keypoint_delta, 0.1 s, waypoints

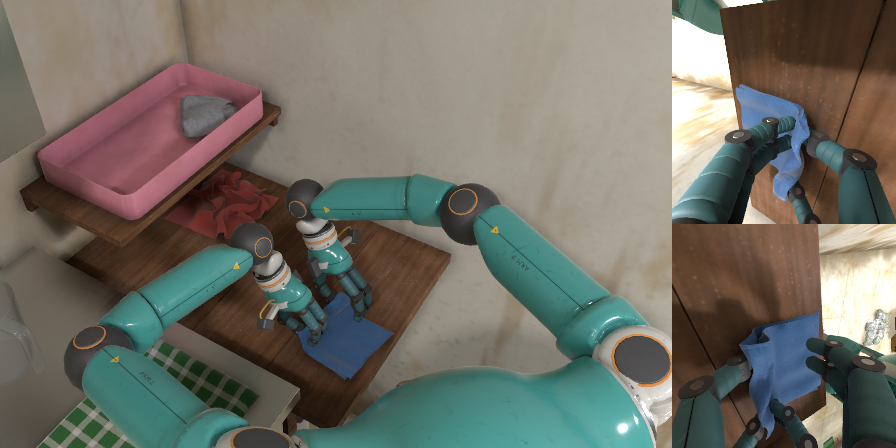R 37 982 821, 33 90 -27, 70 -43 -57, 51, tips 0 -36 146, 12 32 147, -12 32 147. L -23 988 759, 44 89 -10, -77 44 46, 1, tips 0 22 145, 12 4 144, -12 5 144. Base. Camera 1848, 1 68 73, 100 -2 0

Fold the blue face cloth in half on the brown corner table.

R502502502510493492489506509t500508500i500492500m500491500 L500500500503498498496502502t500490496i500506497m500506497 B500500500
